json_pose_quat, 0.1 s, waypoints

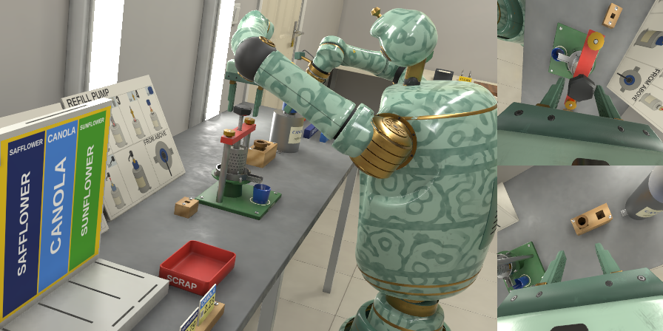R 515 -288 213, 42 -2 -91, -5 -100 0, 56. L 531 21 249, 0 0 -100, 97 25 0, 57. Base. Camera -173 1468 639, 40 -86 -32, -88 -46 15
{"right": {"position": [0.515, -0.288, 0.213], "rotation": [0.006, 0.976, -0.024, 0.217], "gripper": 0.056}, "left": {"position": [0.531, 0.021, 0.249], "rotation": [0.001, -0.611, -0.792, -0.001], "gripper": 0.057}, "base": [0.000, 0.000, 0.000]}

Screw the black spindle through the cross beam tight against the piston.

{"right": {"position": [0.515, -0.288, 0.214], "rotation": [0.007, 0.976, -0.018, 0.218]}, "left": {"position": [0.531, 0.021, 0.250], "rotation": [0.003, -0.705, -0.709, 0.002], "gripper": 0.035}, "base": [0.000, -0.001, 0.000]}
